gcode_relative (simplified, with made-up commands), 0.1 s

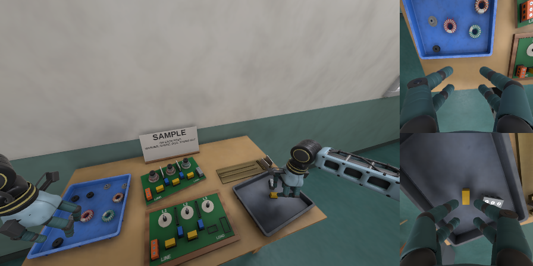R 386 -417 63, 0 0 -100, 97 -25 0, 24, tips 19 -20 131, 19 20 131, -19 20 131, -19 -20 131. L 346 323 176, 0 0 -100, 0 -100 0, 44, tips 19 30 131, 19 -30 131, -19 -30 131, -19 31 131. Base. Camera 138 -17 586, 80 -15 -58, -19 -98 0

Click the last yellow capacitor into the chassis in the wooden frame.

T1 G91 G1 X0.1 Y0.0 Z-6.0 A0.0 B0.0 C0.0 S24.8
T2 G91 G1 X0.0 Y0.0 Z0.0 A0.0 B0.0 C0.0 S44.5
